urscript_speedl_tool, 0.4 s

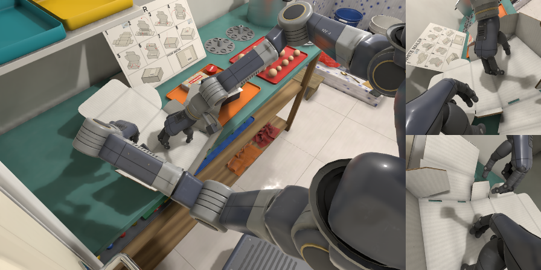R -74 706 563, -4 100 9, -97 -1 -24, 57, tips 13 10 124, 24 81 125, 6 82 125, -10 41 65, -22 39 59. L -214 637 481, -15 99 8, -24 4 -97, 40, tips 15 -17 125, 24 -74 126, 6 -72 125, -10 -41 66, -21 -39 59. Base. Camera 1544, 1 76 65, 100 -2 0

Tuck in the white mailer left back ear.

speedl(in_tool([0.000, 0.000, 0.000, 0.00, 0.00, 0.00]), a=5) # right
rq_move(108) # right
set_thumb([0.000, 0.000, 0.000]) # right
set_index([0.000, 0.000, 0.000]) # right
set_middle([0.000, 0.000, 0.000]) # right
set_ring([0.000, 0.000, 0.000]) # right
set_little([0.000, 0.000, 0.000]) # right
speedl(in_tool([0.000, 0.000, 0.055, 0.00, 0.00, 0.00]), a=5) # left
rq_move(178) # left
set_thumb([0.000, -0.012, 0.000]) # left
set_index([0.000, 0.008, 0.000]) # left
set_middle([0.000, 0.006, 0.000]) # left
set_ring([0.000, 0.000, 0.000]) # left
set_little([0.000, 0.000, 0.000]) # left
set_base([0.000, 0.000, 0.000])
